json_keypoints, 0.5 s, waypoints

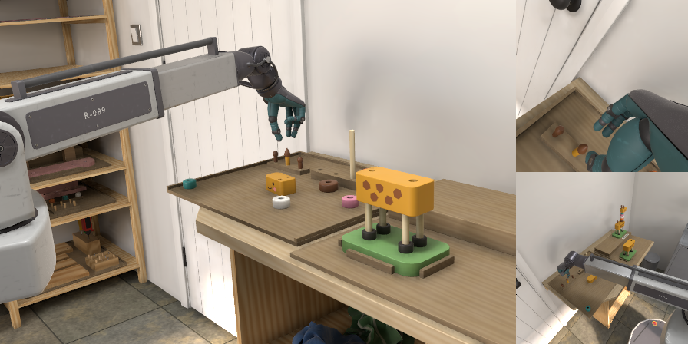R 767 371 105, 0 0 -100, 94 34 0, 28, tips 15 26 122, 24 69 123, 6 69 123, -9 31 79, -18 32 70. Base. Camera 102 -1016 447, 37 89 -27, 91 -40 -6
{"arm": {"points": [766.2, 371.6, 225.0, 744.1, 363.0, 104.9, 789.5, 379.4, 105.1], "thumb": [15.0, 25.7, 122.3], "index": [24.1, 68.6, 122.7], "middle": [6.1, 69.3, 122.7], "ring": [-9.1, 31.2, 78.6], "little": [-18.3, 32.5, 70.3]}, "base": [0.0, 0.0, 0.000]}

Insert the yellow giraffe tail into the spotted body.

{"arm": {"points": [765.7, 372.3, 177.0, 743.6, 363.4, 56.9, 789.0, 380.3, 57.0], "thumb": [14.6, 25.5, 122.5], "middle": [6.0, 68.9, 122.3], "ring": [-9.1, 31.0, 77.8], "little": [-18.0, 32.9, 71.1]}, "base": [-0.1, -0.1, 0.000]}
